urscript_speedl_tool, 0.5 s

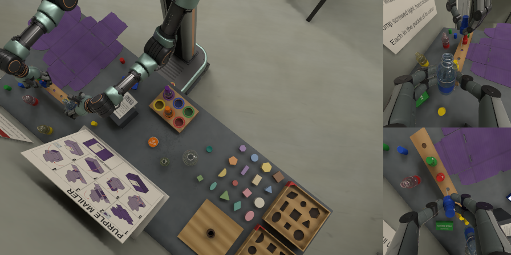R -637 1123 381, 0 100 0, 90 0 44, 12, tips 0 -14 144, 12 14 146, -12 16 146. L -512 1134 290, -77 61 17, 33 16 93, 29, tips 0 23 144, 12 -24 146, -12 -24 146. Base. Camera 1303, 0 99 17, 100 0 0

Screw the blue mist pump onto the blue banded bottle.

speedl(in_tool([-0.029, 0.018, -0.092, -0.17, -0.16, 0.50]), a=5) # right
rq_move(255) # right
set_thumb([0.000, 0.000, 0.000]) # right
set_index([0.000, 0.000, 0.000]) # right
set_middle([0.000, 0.000, 0.000]) # right
speedl(in_tool([0.005, -0.008, 0.018, -0.04, -0.02, 0.00]), a=5) # left
rq_move(226) # left
set_thumb([0.000, 0.000, 0.000]) # left
set_index([0.000, 0.000, 0.000]) # left
set_middle([0.000, 0.000, 0.000]) # left
set_base([0.000, 0.000, 0.000])
